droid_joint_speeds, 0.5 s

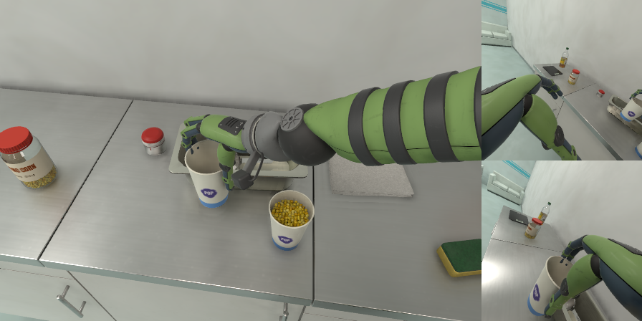R joints -4 33 -2 96 41 -5 -61, 792 -191 219, 33 7 -94, 92 19 34, 86, tips 15 -12 146, 23 89 144, 6 90 143. L joints 2 -1 -9 133 -77 -15 100, 562 235 294, 30 -67 -68, -93 -37 -5, 118, tips 15 27 141, 23 -110 144, 6 -110 144. Torso joints 519. Camera 435 -1 675, 54 -39 -74, -60 -80 -1

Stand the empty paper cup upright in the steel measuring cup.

[0.13, 0.32, -0.21, -0.74, -0.07, 0.54, 0.03, 0.38, 0.000, 0.000, 0.000, 0.000, 0.000, 0.000, 0.000, 0.000, 0.000, 0.00, 0.00, 0.00, 0.00, 0.00, 0.00, 0.00, 0.00, 0.000, 0.000, 0.000, 0.000, 0.000, 0.000, 0.000, 0.000, 0.000, 0.000]
